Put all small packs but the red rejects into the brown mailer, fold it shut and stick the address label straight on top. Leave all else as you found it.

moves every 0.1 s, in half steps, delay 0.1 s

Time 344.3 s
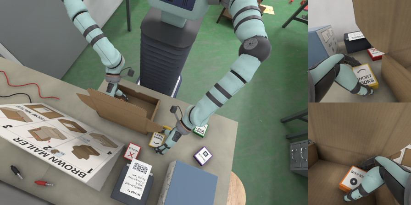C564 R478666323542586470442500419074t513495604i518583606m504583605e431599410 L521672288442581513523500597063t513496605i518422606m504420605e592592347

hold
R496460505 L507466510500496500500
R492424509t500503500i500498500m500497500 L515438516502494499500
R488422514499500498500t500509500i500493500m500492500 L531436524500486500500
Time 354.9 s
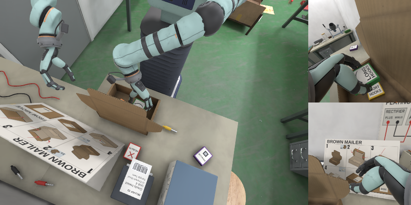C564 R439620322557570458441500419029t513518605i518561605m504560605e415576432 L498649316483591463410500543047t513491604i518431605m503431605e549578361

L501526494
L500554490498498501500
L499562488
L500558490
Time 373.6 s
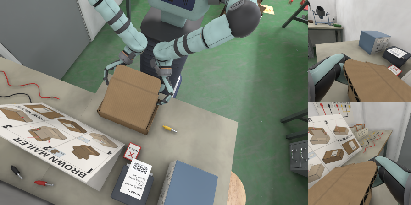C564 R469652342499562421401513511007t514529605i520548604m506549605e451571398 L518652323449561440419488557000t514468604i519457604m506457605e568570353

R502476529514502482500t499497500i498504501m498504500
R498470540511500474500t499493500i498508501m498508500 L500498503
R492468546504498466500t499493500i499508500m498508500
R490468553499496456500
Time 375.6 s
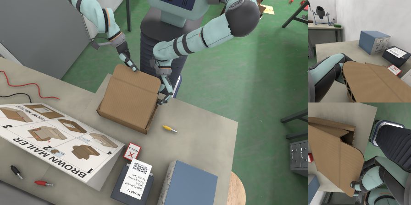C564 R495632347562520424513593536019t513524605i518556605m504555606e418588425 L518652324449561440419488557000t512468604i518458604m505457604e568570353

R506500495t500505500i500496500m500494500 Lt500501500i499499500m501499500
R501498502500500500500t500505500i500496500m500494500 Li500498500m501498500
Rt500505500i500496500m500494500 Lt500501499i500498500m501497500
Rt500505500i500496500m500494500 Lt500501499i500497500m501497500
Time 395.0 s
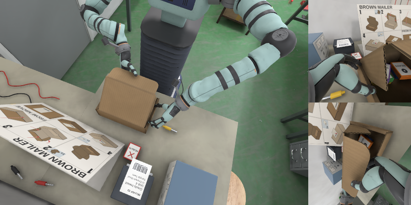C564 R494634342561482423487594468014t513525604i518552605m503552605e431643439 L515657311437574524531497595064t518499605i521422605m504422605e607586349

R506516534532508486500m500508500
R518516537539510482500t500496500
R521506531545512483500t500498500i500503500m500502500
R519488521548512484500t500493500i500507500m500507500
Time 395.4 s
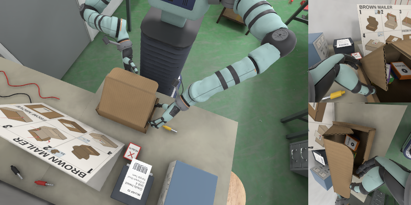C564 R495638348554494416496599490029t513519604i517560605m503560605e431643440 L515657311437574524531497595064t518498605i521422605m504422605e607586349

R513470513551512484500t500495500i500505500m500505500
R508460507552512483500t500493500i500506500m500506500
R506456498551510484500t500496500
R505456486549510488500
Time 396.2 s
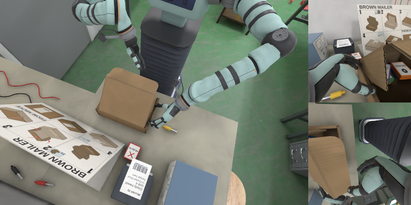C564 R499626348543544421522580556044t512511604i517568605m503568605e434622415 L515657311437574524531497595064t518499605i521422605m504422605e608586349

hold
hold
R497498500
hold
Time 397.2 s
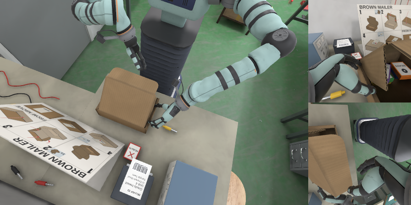C564 R499625347543547423524576560044t512511604i517568605m503568605e435620413 L515657311437574524531497595064t518499605i521422605m504422605e608586349

R490464450526504495500
R490480444528504497500
R491506452522504496500
R493524475513504497500
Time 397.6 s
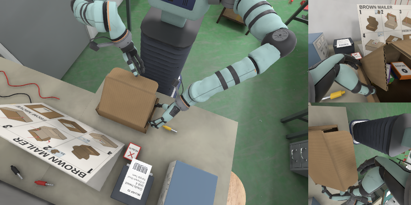C564 R497621337543559431527564572044t512511604i517568605m503568605e439611406 L515657311437574524531497595065t518499605i521422605m504422605e608586349

R500534500506502498500e510524503
R501538512
R504540512503500500500
R502542506506500498500
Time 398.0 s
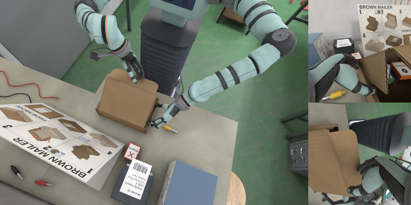C564 R497629337543561434529560575044t512511604i517567605m503568605e441614406 L515657311437574524531497595064t518499605i521422605m504422605e608586349

R499542498508500497500
R496540491506500498500
R495540486506500498500i501501500
R493538485i501501501
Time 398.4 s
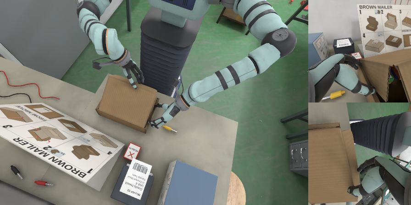C564 R497639336545564437530555578044t512511604i517567605m503568605e442618407 L515657311437574524532497595064t518498605i521422605m504422605e608586349

R492534483
R494522489i501500501
R498510497
R499502498t503508500i500494499m501498500
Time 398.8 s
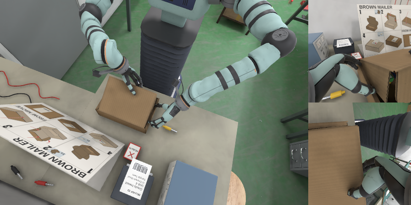C564 R496645334545564438530554578049t510507604i518571606m503568605e444620406 L515657311437574524532496595064t518498605i521421605m504422605e607586349

Ri500492499
R498500497
R498508494504500499500t502507500m500498500
R498518494508500497500
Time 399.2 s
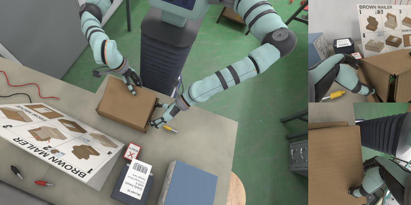C564 R496645333545565438530554579045t511510604i518569605m504566605e444620406 L515657311437574524532496595064t518498605i521421605m504422605e607586349

R499518496512500496500
R499514496514500495500m500499500
R499510496512500496500t503503500
R500508497512500496500t504501500i500496500
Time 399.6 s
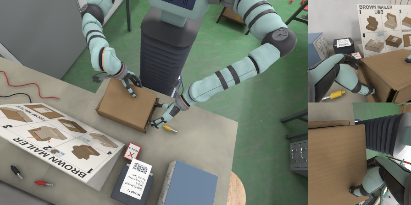C564 R496649333547568444532546583041t509513604i518569605m504565605e446619405 L515657311437574524532496595064t518498605i521421605m504422605e607586349

R499508498514500495500t504500500m500501500
R499506498514500495500i499497500
R500506500512500496500t505500501
R500506500512500496500t504500501i499497500
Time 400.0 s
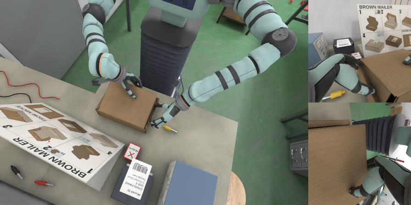C564 R496650333550571451533537587044t509511604i518569605m504566605e449617403 L515657311437574524532496595064t518498605i521421605m504422605e607586349

Ri500497500
hold
hold
R506504511504500499500t502501500i500498500
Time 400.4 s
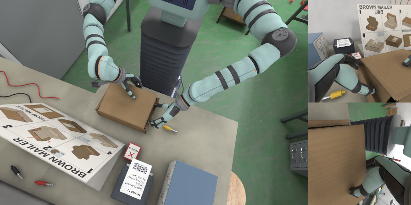C564 R496651333551572453534533588045t509510604i517570606m504567605e450617402 L515657311437574524532496595064t518498605i521421605m504422605e607586349

R511510524507500500500t500501500i499500500m500499500
R510516530498500501500t499500500i500503500m500501500e490536520
R510520530488500504500t499500500i500504500m500503500
R508518524482500506500t500499500i500504500m500504500
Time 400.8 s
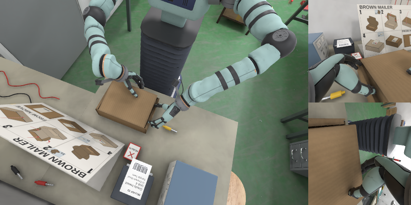C564 R498654338550572453534534588048t509508604i517570606m504566605e448621404 L515657311437574523531497595065t518499605i521422605m504422605e608586349

R506516518482500506500t501499500i500504500m500504500
R504516512485500507500t502500500i500502500m500503500
R502516506486500505500t502502500i500499500
R501516504490500503500i500499500
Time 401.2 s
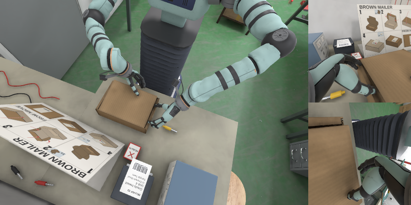C564 R499658341546568443532547582057t508502604i517574606m504571605e445628410 L515657311437574524531497595065t518499605i521422605m504422605e608586349

R500514503491500502500t502505501m500501500
R500516503
R500516503498500501500t503506501
R501510502t503507501
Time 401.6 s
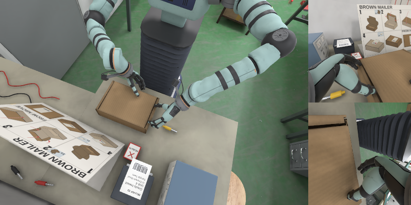C564 R499661341545565439531552579057t508502604i517573606m504572605e444631413 L515657311437574524531497595065t518499605i521422605m504422605e608586349

hold
Rt503507500
Rt503508500
R497494500t505502500i501498499m500497500 L501506504i498500500
R485466504501496502500t504499500i501493499m500492500 L508478501502500499500t495501500m500499500e504482502
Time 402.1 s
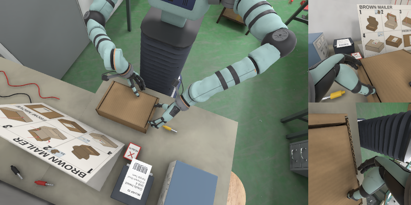C564 R499662341545565439531553579056t509504604i517573606m504572605e444632413 L515657311437574524531496595064t518498605i521422605m504422605e608586349

R472438509498492507500i500488500m500488500 L516450495504496502500t495499500i497504500m500503500
R460438513490480520500i500487500m500488500 L517448489516484508500t498493500i498509500m500509500
R449454519486466531500i500488500m500488500 L516466491531472514500t499490500i499513500m500512500
R443464518484460535500i500488500m500488500 L513480487536468518500t499490500i499512500m500512500
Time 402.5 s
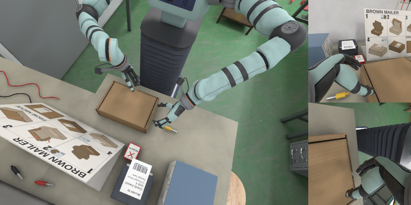C564 R492651343544567441516559579044t513503604i518561605m504559605e439624412 L518648309432569525524489597056t513496605i518427605m504427605e610579350

R445468514482460536500t500503500i500493500m500497500 L512490486536466518500t500491500i500511500m500512500
R449470512484460538500t500512500i500498499m500500499e472446503 L510494487538466516500t500491500i500505500m500505500
R451472512484460538500t500504500i500498500m500498500e475446507 L509494488538466516500t500496500i500504500m500505500
R453472514484462538500t500507500i500496500m500495500e473444511 L510492490535466516500t500492498i500507499m500504499
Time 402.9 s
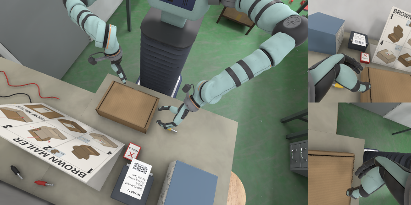C564 R480645346542572445474568569032t513508604i518552605m504554605e430610413 L520646305418552523502462592034t513485605i518439605m504438605e609575351

R454472515484462538500t500509500i500497500m500496500e486470505 L510494493535466516500t500498500i500502500m500502500e463462501
R454472515482460536500t500514500i500497500m500497500e473450518 L508494494538466516500t500494499i500503500m500502500e443448501
R453474514481460537500t500514500m500499500e470436523 L507490492536466518500t500500501i500498500m500499500
R453474514482462536500t500513500 L507492492535466516500i500498500
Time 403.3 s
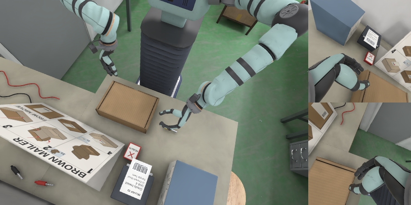C564 R469639349537576447437562546018t513518604i518549605m504549605e424599417 L522644302407535512486436576026t513480604i518442605m504441605e603567352

R454472512484462538500t500505499i500496499m500498499 L510492493537466515500t500502500e468482501
R455472514484462538500t501513496i499490497m500495498 L510494493538466516500e474486502
R455472514482460536500t500503500i500501500m500501500 L508492491538466516500e478490501
R453472514482460536500t500504499i500499500m500499500 L507492492538466516500e486494501
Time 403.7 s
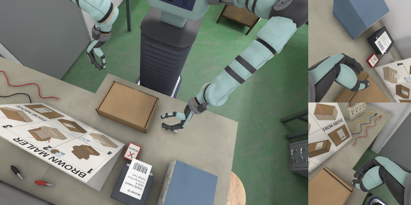C564 R458634352530579447412544515001t513530603i517543604m504546604e418589424 L524643299402522496479416550028t513481604i518440605m504440605e597562353

R451472515484462538500t501510497i500496498m500498499 L508492494538464516500e486494501
R448470517481462537500t500499501i500503501m500501501 L507490492536464518500e486494501
R448470517482462536500t500502500i500499500m500499500 L508490491536466518500e483494501
R454474515486466531500t499495502i500505501m500503501 L507490490538466516500e486496501
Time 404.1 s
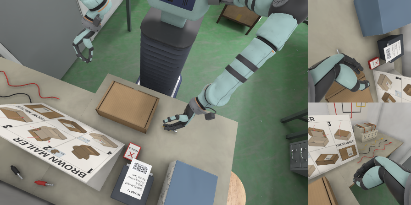C564 R447628355524580445403517482000t513534603i517545604m504546604e412584437 L525641296404513475482403518029t513481604i518440605m504440605e595560353

R463478511488474524500i500503501 L507490490538466516500e490498500
R479486506493486513500 L508492491532472516500e493498500
L507490492524478512500e496502498
L505496496512488506500
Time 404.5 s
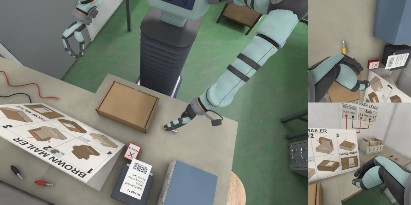C564 R440624357521579443406500466005t512530604i518549605m504548605e408581449 L527639293411512455493401487029t513481604i518440605m504440605e594559354

L503498500504496502500
hold
hold
hold
L501496502
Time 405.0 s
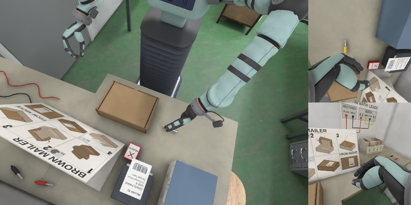C564 R440625357521579443406500466006t512530604i518549605m504548605e408581449 L527639292412512454494401485029t513481604i518440605m504440605e594559354

R502496503
R504496505
hold
hold
hold
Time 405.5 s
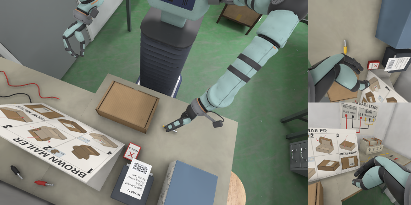C564 R440624357521579443406501466006t512530604i518549605m504548605e408581449 L527639292412512454494401485029t513481604i518440605m504440605e594559354

B506499500
B518498499
B528497497
B529496497
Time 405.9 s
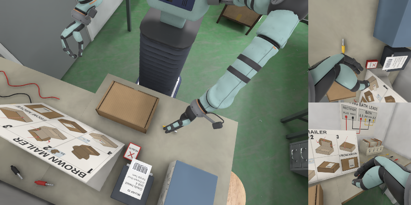C564 R438623354520579442406500467006t512530604i518549605m504548605e407581445 L525638289412512454495401485029t513481604i518440605m504440605e592559350

B521497498
hold
R512484521
hold
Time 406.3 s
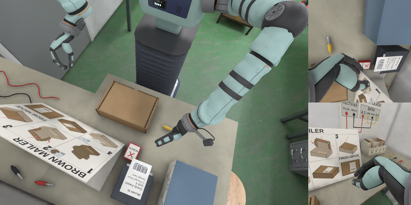C564 R432626345521580443406501467006t512530604i518549605m504548605e402581439 L519640279412513455494401484029t513481604i518440605m504440605e588559342

hold
hold
hold
hold
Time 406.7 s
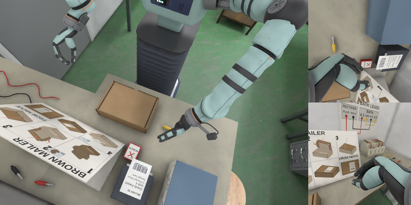C564 R434624347520579442406500467006t512530604i518549605m504548605e402581439 L520639282412512455494401485029t513481604i518440605m504440605e587559343

hold
hold
hold
L505520484e496532488
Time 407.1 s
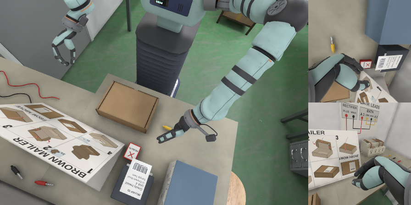C564 R434624347520579442406500467006t512530604i518549605m504548605e402581439 L520639282412512454494401485029t513481604i518440605m504440605e588559343

L505548461e494564476
L501560449498500501500e489582476
L495560448e480584480
L483546462
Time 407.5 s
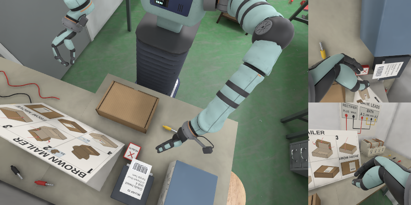C564 R433625347520579443406501467006t512530604i518549605m504548605e402581439 L520649273411512455495401485029t513481604i518440605m504440605e586570339

L472528476
L478512492
L492502499
hold
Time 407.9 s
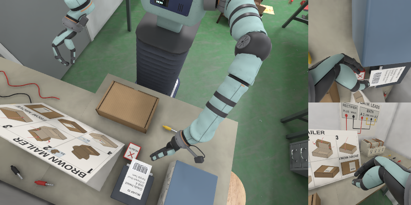C564 R434624347520579442406501467006t512530604i518549605m504548605e402581439 L515655268411511455495401485029t513481604i518440605m504440605e579581337

L503496500500498500500
hold
hold
L485502494
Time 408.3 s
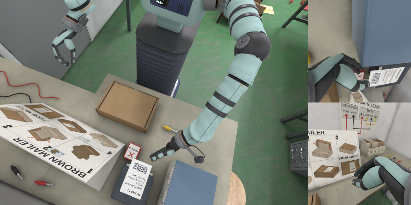C564 R434624347520579442406501467006t512530604i518549605m504548605e402581439 L515655267412512454495401485029t513481604i518440605m504440605e579581337

L468504485t500497500i500502500m500502500
L465504484t500495500i500504500m500504500
L472500486i500504500m500504500
L476500488t500496500i500504500m500504500e477536503
